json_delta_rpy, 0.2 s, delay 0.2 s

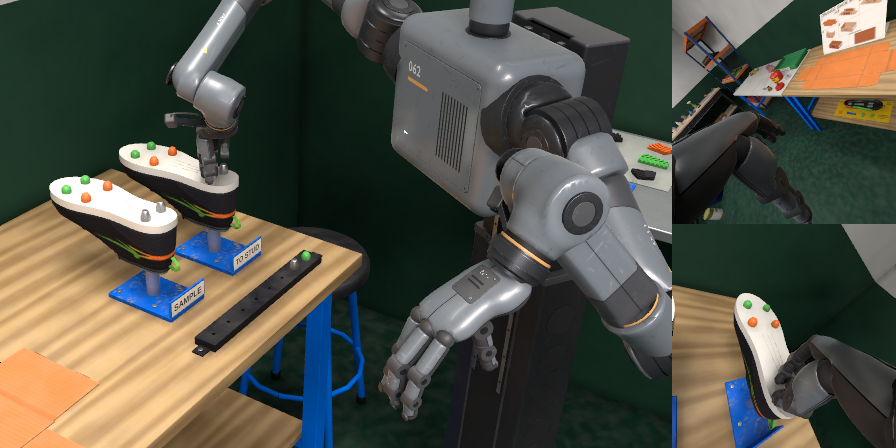R 352 -414 195, 1 0 -100, -28 -96 -1, 9, tips 17 32 123, 24 57 124, 6 59 124, -13 41 58. L 414 472 382, 0 0 -100, -100 0 0, 96, tips 17 13 122, 29 -106 123, 6 -107 125, -18 -107 121. Base. Camera 880 1077 978, -42 -77 -49, -89 45 5

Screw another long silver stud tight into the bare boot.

{"right": {"position": {"x": -1.4, "y": -0.2, "z": -0.2}, "rotation": {"roll": 0.2, "pitch": -0.1, "yaw": -25.7}, "grip": 0.00}}
